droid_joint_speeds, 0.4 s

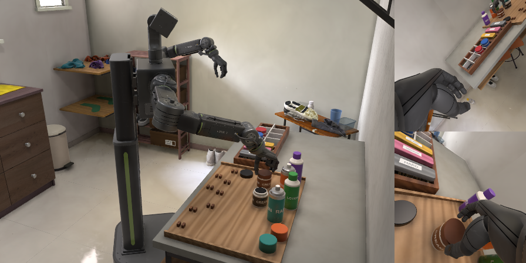R joints 77 97 -95 103 95 -36 -13, 434 -477 82, 0 0 -100, 97 26 0, 57, tips 13 5 105, 20 74 105, 6 75 105, -9 35 47, -18 35 43. L joints 141 87 -123 115 -69 70 163, 429 331 273, 0 0 -100, -71 71 0, 15, tips 13 -25 105, 20 -53 105, 5 -54 105, -9 -34 55, -18 -33 50. Torso joints 687. Base. Camera -16 -1639 734, 15 92 -37, 99 -16 0

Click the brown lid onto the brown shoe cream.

[-0.03, 0.24, -0.01, 0.14, 0.12, 0.02, -0.18, 0.22, 0.000, 0.000, 0.000, 0.000, 0.000, 0.000, 0.000, 0.000, 0.000, 0.000, -0.003, 0.010, 0.000, -0.005, 0.008, 0.00, 0.00, 0.00, 0.00, 0.00, 0.00, 0.00, 0.81, 0.000, 0.000, 0.000, 0.000, 0.000, 0.000, 0.000, 0.000, 0.000, 0.000, 0.000, 0.000, 0.000, 0.000, 0.000, 0.000, 0.000, 0.000, 0.000]
